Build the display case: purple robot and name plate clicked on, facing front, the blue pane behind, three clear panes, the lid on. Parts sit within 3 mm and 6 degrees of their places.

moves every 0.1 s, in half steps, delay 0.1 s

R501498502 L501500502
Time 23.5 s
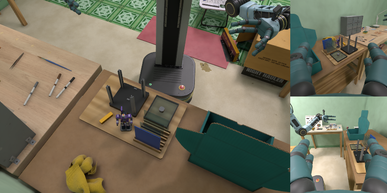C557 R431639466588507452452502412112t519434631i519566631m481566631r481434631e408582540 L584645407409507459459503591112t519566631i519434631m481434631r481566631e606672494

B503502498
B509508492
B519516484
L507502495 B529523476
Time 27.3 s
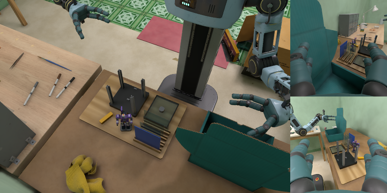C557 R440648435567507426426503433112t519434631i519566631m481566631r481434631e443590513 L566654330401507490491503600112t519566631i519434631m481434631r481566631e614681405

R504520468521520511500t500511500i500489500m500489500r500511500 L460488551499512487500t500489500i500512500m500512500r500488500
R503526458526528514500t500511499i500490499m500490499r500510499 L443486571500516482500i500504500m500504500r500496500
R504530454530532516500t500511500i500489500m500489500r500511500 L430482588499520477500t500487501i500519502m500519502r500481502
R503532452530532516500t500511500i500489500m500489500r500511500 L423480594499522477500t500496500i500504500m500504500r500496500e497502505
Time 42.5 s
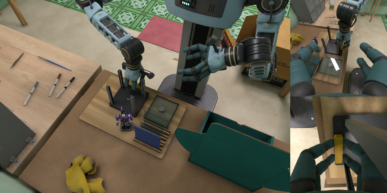C557 R479703398498600497453497412010t519487630i519513631m481513631r481487631e435637460 L527645377415547524527500596083t519550631i519450631m481450631r481550631e609678397

hold
R498502501497500500500
R498506501
R500510503497500500500
R501512502
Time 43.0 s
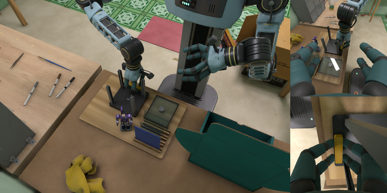C557 R479704398498600496453496412010t519487630i519513631m481513631r481487631e435637461 L527645377415547524527500596083t519550631i519450631m481450631r481550631e609678397

R501512502
R501510502
R501506502
hold
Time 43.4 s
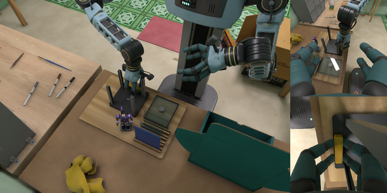C557 R479706398498600496453495412010t519487630i519513631m481513631r481487631e435638461 L527645377415547524527500596083t519550631i519450631m481450631r481550631e609678397

hold
Rt500508497i500486494m500485494r500514494
Rt500503499i500495498m500495498r500505498
Rt500499500i500501500m500501500r500499500
Rt500497500i500503500m500503500r500497500
Rt500495500i500505500m500505500r500495500
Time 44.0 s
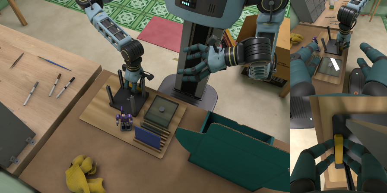C557 R479706398498600496453495412012t519486630i519515631m481515631r481486631e435638461 L527645377415547524527500596083t519550631i519450631m481450631r481550631e609678397

Rt500493500i500507500m500507500r500493500
Ri500505500
Rt500497501m500503500
hold
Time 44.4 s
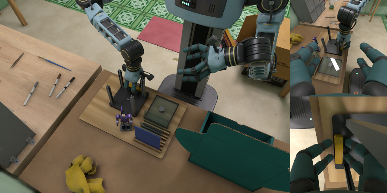C557 R479706398498600496453495412025t519479630i519521631m481521631r481480631e435638461 L527645377415547524527500596083t519550631i519450631m481450631r481550631e609678397

hold
R500486500
R500474500
R500468500504500499500
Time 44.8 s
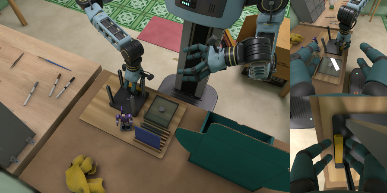C557 R478705398498600496453495412027t519478631i519522631m481522631r481478631e435638461 L527645377415547524527500596083t519550631i519450631m481450631r481550631e609678397

R500472500507500496500
R500482500509500498500
R503492500506500498500
hold
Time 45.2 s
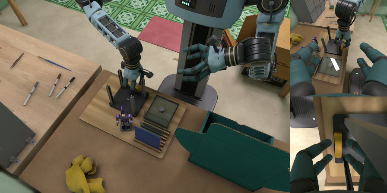C557 R478701398499600499453499412027t519479631i519522631m481522631r481478631e435636460 L527645377415547524527500596083t519550631i519450631m481450631r481550631e609678397

R501498502t500506500i500495500m500495500r500504500
hold
Rt500506500i500495500m500495500r500504500
Rt500506500i500495500m500495500r500504500
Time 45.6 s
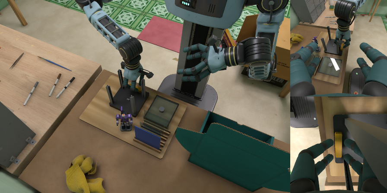C557 R478701398500600500453500412018t519483631i519518631m481518631r481481631e435636460 L527645377415547524527500596083t519550631i519450631m481450631r481550631e609678397

Rt500506500i500495500m500495500r500504500
Rt500506500i500495500m500495500r500504500
Rt500506500i500495500m500495500r500504500
Rt500506500i500495500m500495500r500504500
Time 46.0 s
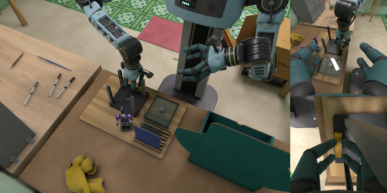C557 R478701398500600500453500412006t519490631i519513631m481513631r481485631e435636460 L527645377415547524527500596083t519550631i519450631m481450631r481550631e609678397

Ri500495500m500495500r500504500
Ri500495500m500495500r500504500
R501500502i500495500m500495500r500504501
R501506502r500504501
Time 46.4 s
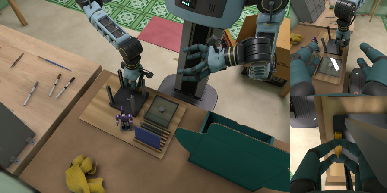C557 R478701398500600500453500412000t519494632i519508632m481507631r481490631e435636460 L527645377415547524527500596083t519550631i519450631m481450631r481550631e609678397

R501514502r500505500
R501520502t500503499i500495498m500497499r500503499
R501522502t500505498i500494497m500495498r500504498
R501524502t500508497i500489495m500490496r500509496
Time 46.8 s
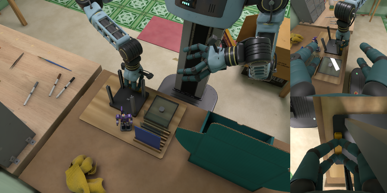C557 R478702398500600500453500412000t519494632i519507632m481506632r481492632e435636460 L527645378415547524527500596083t519550631i519450631m481450631r481550631e609678397

R501526502t500508497m500490496r500509496
R500528503t500509496i500487494m500489495r500510495
Rt500509496i500486493m500488494r500511494
Rt500510496i500484493m500487494r500513494
R498526501t500510496i500483492m500486494r500514493
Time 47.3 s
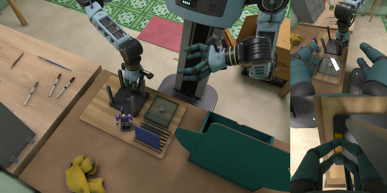C557 R479703398500600499453499412000t518496630i519508632m481504630r481492631e435637460 L527645378415547524527500596083t519550631i519450631m481450631r481550631e609678397

Rt500511496i500482491m500485493r500515493
R498522501t500511495i500481490m500484492r500516492
R498508501t500512494i500479489m500483491r500518491
R498488501t500513494i500478488m500482490r500519490
R498448501
R500404503
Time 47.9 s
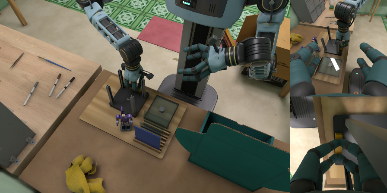C557 R479703398500600500453500412000t518497630i519507632m481503630r481492631e435637460 L527645377415547524527500596083t519550631i519450631m481450631r481550631e609678397

R502374506t500512494
R503366503500502500500t500511494i500479489m500483491r500518490e489446491
R502370493499506498500t500499498i500492495m500496497r500506496
R497382481495512497500t500475502i500518501m500522502r500481501
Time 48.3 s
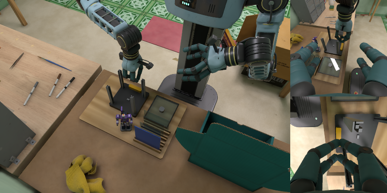C557 R479684398500600499453499412000t518497631i519507632m481503630r481492631e433630460 L527645378415547524527500596083t519550631i519450631m481450631r481550631e609678397

R492412464490522495500t500461501i500537500m500540501r500464501
R491444450486534491500t500463501i500538501m500540501r500463501
R490474440482540489500t500477498
R489490435481542487500i500513498
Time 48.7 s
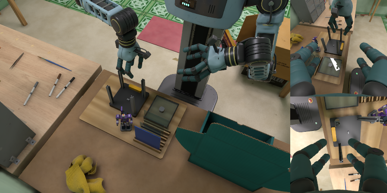C557 R477668392503600494443497418054t518463633i519533633m481533633r481466633e433624458 L527645377415547524527500596083t519550631i519450631m481450631r481550631e609678397

R487498434479542489500t500497499
R487500437479542489500
R487500437481542490500
R487500437479540489500
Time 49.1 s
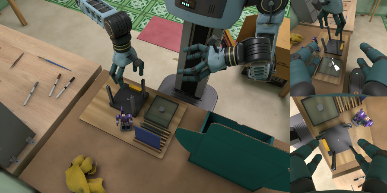C557 R475667380507598482423494436076t518454631i519546631m481545631r481454631e434625456 L527645377415547524527500596083t519550631i519450631m481450631r481550631e609678397

R489500435479542489500
R489500435479542489500
R489500435479542489500
R489500435479542489500
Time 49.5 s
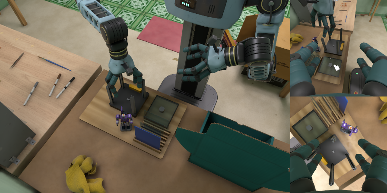C557 R473667369507595470410494458076t518454631i519546631m481546631r481454631e435626453 L527645377415547524527500596083t519550631i519450631m481450631r481550631e609679397

R489504435478542490500
R490512437478540490500
R491530441481538490500
R492546448484534490500
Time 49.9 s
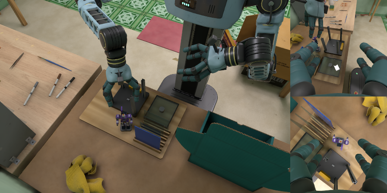C557 R471667357504590457402496482076t518454631i519546631m481546631r481454631e437629449 L527645377415547524527500596083t519550631i519450631m481450631r481550631e609679397

R495552467488524495500
R498546483
R502530496
hold
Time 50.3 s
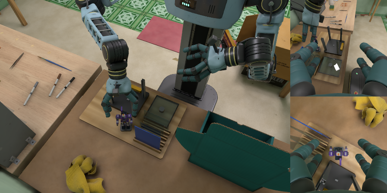C557 R469675349501587451400500498076t518454631i519546631m481546631r481454631e439633447 L527645377415547524527500596083t519550631i519450631m481450631r481550631e609679397

hold
hold
hold
R500508503
R500520503
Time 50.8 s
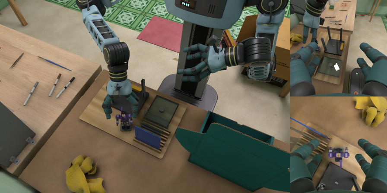C557 R469677349500587450400500498076t518454631i519546631m481546631r481454631e440634447 L527645377415547524527500596083t519550631i519450631m481450631r481550631e609679397

R500540503
R500552503
R503550503
R503538503500502500500
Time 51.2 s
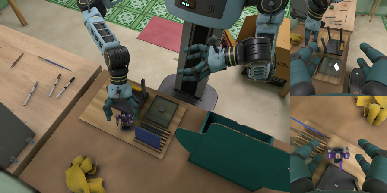C557 R469683349500587450400500498076t518454631i519546631m481546631r481454631e440636448 L527645377415547524527500596083t519550631i519450631m481450631r481550631e609679397

R503520503
hold
R500502503
Rt500507500i500494500m500495500r500505500
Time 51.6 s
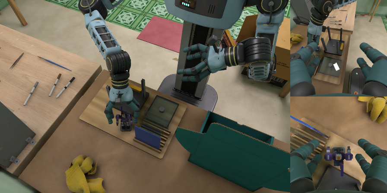C557 R469688349500587450400500499076t518454631i519546631m481546631r481454631e441638448 L527645377415547524527500596083t519550631i519450631m481450631r481550631e609679397

Rt500502500i500497500m500498500r500502500
Rt500508500i500488500m500489500r500511500
Ri500495500m500495500r500504500
Ri500495500m500496500r500504500
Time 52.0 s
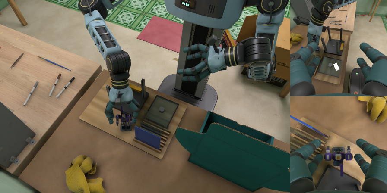C557 R469688350500587450400500499068t518458631i519542631m481542631r481457631e441638448 L527645377415547524527500596083t519550631i519450631m481450631r481550631e609679397

Rt500501500i500498500m500498500
Rt500507500i500488499m500488499r500512499
R501498502t500513498i500479496m500478496r500522496
Rt500516497i500475494m500473494r500527494
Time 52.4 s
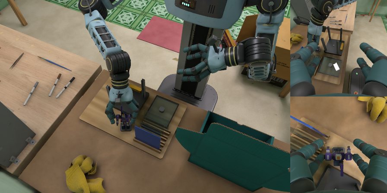C557 R469688350500587450400500499056t518464631i519535631m481538631r481461631e441638448 L527645377415547524527500596083t519550631i519450631m481450631r481550631e609679397

Rt500496501i500507501m500498500r500503500
Rt500491502r500503500
Ri500517503
Rm500496500r500505500
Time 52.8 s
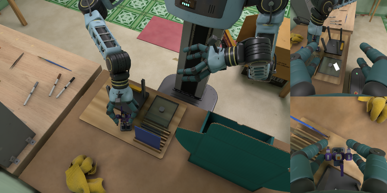C557 R469688349500587450400500499042t518469631i519527630m481538631r481462631e441638448 L527645377415547524527500596083t519550631i519450631m481450631r481550631e609679397

hold
Rm500495499r500506499
Rm500494499r500507499
Rm500493499
Rr500507499
Rm500492499r500508499
hold
R501496502m500491499
R501480502r500509500
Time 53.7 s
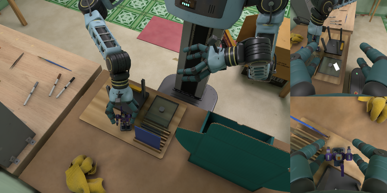C557 R469688349500587450400500499054t518465631i519535631m481538631r481462631e441638448 L527645377415547524527500596083t519550631i519450631m481450631r481550631e609679397

R501460502m500490500
R500426503r500510500
R501396502m500489499
R501372502r500511499
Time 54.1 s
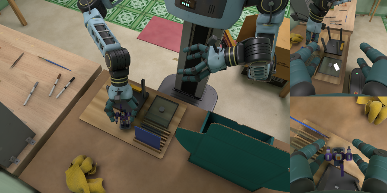C557 R469682349500587450400500499054t518465631i519535631m481538631r481462631e440636448 L527645377415547524527500596083t519550631i519450631m481450631r481550631e609679397

R501368502502500499500m500488499
R501378504503508495500m500488499r500512499
R502396509506520489500m500487499
R503424513511534485500r500513498
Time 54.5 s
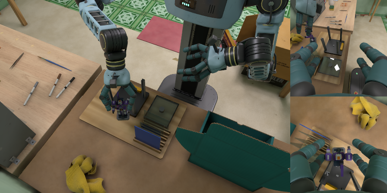C557 R469660350500587450400501500054t518465631i519535631m481538631r481462631e439627446 L527645377415547524527500596083t519550631i519450631m481450631r481550631e609679397

R503448516513544481500
R503468521517556474500m500486498r500514498
R503478524520568469500
R502488530523576466500m500485498r500514498
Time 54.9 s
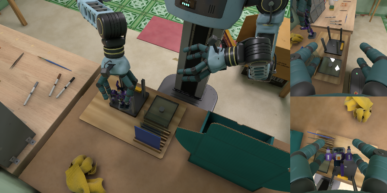C557 R469650352499590457404511525054t518465631i519535631m481538631r481463631e440623443 L527645377415547524527500596083t519550631i519450631m481450631r481550631e609679397

R504494531523580466500r500515498
R504496531525582468500m500484498
R502498530523582469500
R502498530526582472500r500516498
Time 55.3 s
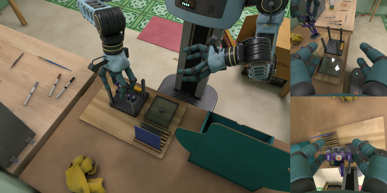C557 R470648357501595470430522568054t518465631i519535631m481538631r481463631e441622440 L527645377415547524527500596083t519550631i519450631m481450631r481550631e609679397

R502498530526584475500m500483497r500516497
R504498531527584479500e505480490
R504498531530584482500r500517497e502472496
R504498531531584486500m500482497e500458494
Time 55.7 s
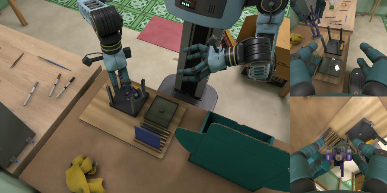C557 R470648363505598483475517595054t518465631i519535631m481537631r481463631e442621439 L527645377415547524527500596083t519550631i519450631m481450631r481550631e609678397

R502500530532586488500r500518497e502456496 Le499500498
R504500529532586491500e503454497
R502498530533586492500m500481497r500519497e506460492
R502498530534584497500e508466493
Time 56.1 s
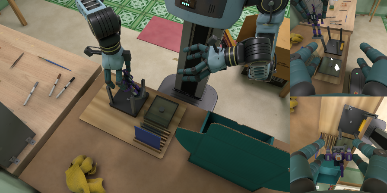C557 R471648368508600499527499596054t518465631i519535631m481537631r481462631e442614439 L527645377415547524527500596083t519550631i519450631m481450631r481550631e609678397

R502498530534584499500r500520497e507468496
R502498530534584505500e509466495
R504498531533584508500m500480497e509470492
R504498531536584511500r500521497e510470494
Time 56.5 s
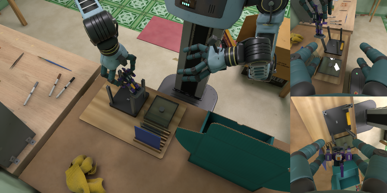C557 R471648373513598514570481569054t518465631i519535631m481537631r481463631e443608438 L527645377415547524527500596083t519550631i519450631m481450631r481550631e609678397

R504498531536584514500r500521496e510470496
R502500530536582517500m500479496e512474492
R502500530537580518500r500522496e513472494
R502502530538580520500e512480492
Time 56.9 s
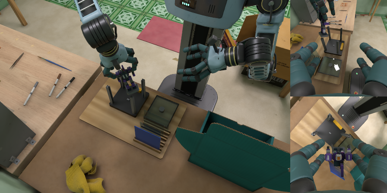C557 R472648379516595527595478521054t518465631i519535631m481537631r481463631e445602438 L527645377415547524527500596083t519550631i519450631m481450631r481550631e609678397

R502506530537576521500m500478496r500523496
R501514526533568519500
R501524523527556516500
R502542517521540511500m500477496r500524496
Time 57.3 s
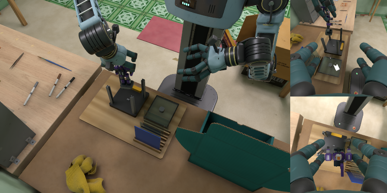C557 R472649384520589540596491472054t518465631i519535631m481537631r481463631e446600437 L527645377415547524527500596083t519550631i519450631m481450631r481550631e609678397

R502560511514528507500
R501586507
R501604504m500476495
R501610504r500525495
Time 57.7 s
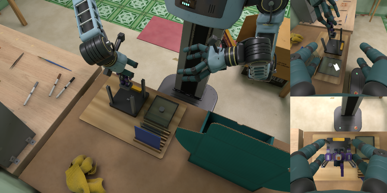C557 R472659386524586544588499453054t518465631i519535631m481537631r481463631e445604437 L527645377415547524527500596083t519550631i519450631m481450631r481550631e609678397

R503604503
R503578503m500475495
R501554502498500501500r500526495
R501526502
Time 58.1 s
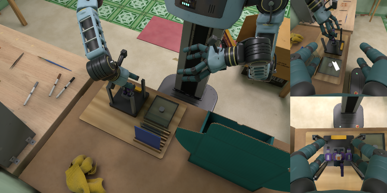C557 R472677386525586545588499453054t518465631i519535631m481537631r481463631e445612435 L527645377415547524527500596083t519550631i519450631m481450631r481550631e609678397

R501510502m500474495
Rr500527495
Rr500527494
Rm500473494
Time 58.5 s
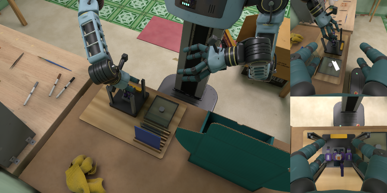C557 R472681386524586544588500453054t518465631i519535631m481537631r481463631e446614435 L527645377415547524527500596083t519550631i519450631m481450631r481550631e609678397

hold
R501502502r500528494
R500506500
R500512500m500472494
R501514502
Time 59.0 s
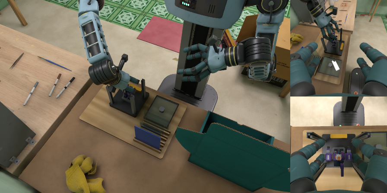C557 R472681386524586544588500453054t518465631i519535631m481537631r481463631e446614435 L527645377415547524527500596083t519550631i519450631m481450631r481550631e609678397

R501512502r500529493
R501510502m500471493
hold
Rr500530493
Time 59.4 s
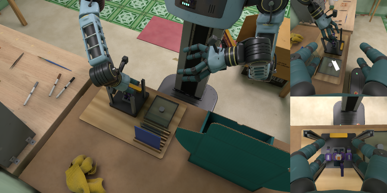C557 R472684386524586544588500453054t518465631i519535631m481537631r481463631e446615434 L527645377415547524527500596083t519550631i519450631m481450631r481550631e609678397

Rm500470493
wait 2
Rt500490500i500510501m500479497r500521497
Ri500510500m500481497r500519497
Rm500482497r500518497
Rm500483498r500517498
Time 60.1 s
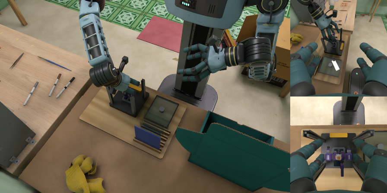C557 R472684386524586544588500453067t518458632i519541631m481537631r481463631e446615434 L527645377415547524527500596083t519550631i519450631m481450631r481550631e609678397

Ri500502500m500485498r500515498
Rm500486499r500514499
Rm500488499r500512499
Rm500489499r500511499
Rm500490499r500510499
Rm500492500r500508499
Rm500493500r500507500
Rm500495500r500506500
Rm500496500r500504500
Rm500497500r500503500
Rm500498500r500502500
Rm500499500r500501500
Rm500501500r500499500
Rm500501500r500498500
Rm500502500r500497500
Rm500503500r500496500
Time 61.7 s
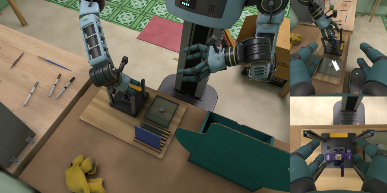C557 R472684386524586544588500453074t518455631i519545631m481540631r481460631e446615434 L527645377415547524527500596083t519550631i519450631m481450631r481550631e609678397

Rm500504500r500495500
Rm500504500
hold
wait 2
R501486502
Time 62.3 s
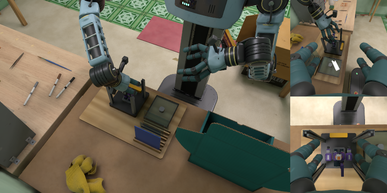C557 R472684386524586544588500453074t518455631i519545631m481544631r481455631e446615434 L527645377415547524527500596083t519550631i519450631m481450631r481550631e609678397

R501472502
R501464504
R504464507
R504476507
